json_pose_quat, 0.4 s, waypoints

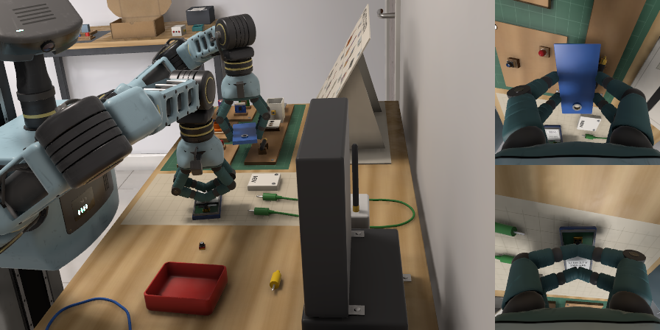R 336 35 22, -2 10 -100, -97 -23 0, 0, tips 19 -5 108, 19 5 108, -19 5 108, -19 -5 108. L 352 296 61, 0 0 -100, 97 23 0, 45, tips 19 30 130, 19 -31 131, -19 -31 131, -19 30 131. Base. Camera 679 -940 517, -24 89 -39, 97 22 -9
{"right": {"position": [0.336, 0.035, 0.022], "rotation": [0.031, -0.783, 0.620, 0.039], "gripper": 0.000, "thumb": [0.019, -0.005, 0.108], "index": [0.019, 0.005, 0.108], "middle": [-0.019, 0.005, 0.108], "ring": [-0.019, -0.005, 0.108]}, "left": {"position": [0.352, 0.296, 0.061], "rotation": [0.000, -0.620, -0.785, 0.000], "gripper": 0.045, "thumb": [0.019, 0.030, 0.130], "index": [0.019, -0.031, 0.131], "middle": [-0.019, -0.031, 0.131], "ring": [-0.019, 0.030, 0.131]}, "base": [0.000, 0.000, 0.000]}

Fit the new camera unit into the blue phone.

{"right": {"position": [0.336, 0.027, 0.045], "rotation": [0.033, -0.782, 0.620, 0.041], "thumb": [0.019, 0.005, 0.100], "index": [0.019, -0.011, 0.093], "middle": [-0.019, -0.011, 0.093], "ring": [-0.019, 0.011, 0.093]}, "left": {"position": [0.351, 0.296, 0.062], "rotation": [0.000, -0.620, -0.785, -0.001], "gripper": 0.030, "thumb": [0.019, -0.006, 0.116], "index": [0.020, 0.023, 0.095], "middle": [-0.018, 0.022, 0.094], "ring": [-0.018, -0.023, 0.097]}}
